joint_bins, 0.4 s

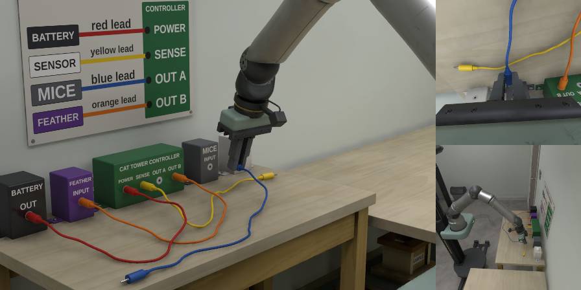R joints 14 45 -3 83 9 35 -17, 684 -173 54, 29 -3 -96, 9 100 0, 12. Torso joints 468. Base. Camera -251 847 419, 68 -70 -23, -72 -70 0

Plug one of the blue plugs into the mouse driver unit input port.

128 142 133 107 126 136 119 0 128 128 128 128
